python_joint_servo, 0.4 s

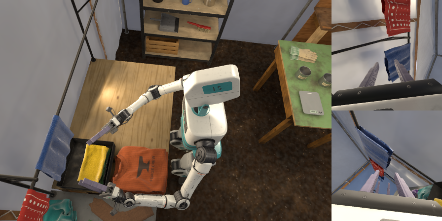R joints 55 6 -51 78 -158 1 88, 655 150 1168, 59 74 33, 53 -5 -85, 57. L joints 26 40 -8 86 -6 19 -43, 671 358 1166, 81 -30 51, -52 5 85, 58. Torso joints 336. Base. Camera 341 550 2304, -7 -45 -89, -100 4 6
right.servo_j([0.967, 0.097, -0.893, 1.353, -2.756, 0.014, 1.527])
right.gripper.move(0.057)
left.servo_j([0.457, 0.701, -0.132, 1.505, -0.109, 0.339, -0.747])
left.gripper.move(0.058)
torso.move(0.336)
base.move(0.000, 0.000, 0.000)

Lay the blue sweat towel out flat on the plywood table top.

right.servo_j([1.033, 0.097, -0.931, 1.281, -2.742, -0.051, 1.527])
left.servo_j([0.505, 0.632, -0.126, 1.437, -0.128, 0.405, -0.795])
left.gripper.move(0.059)
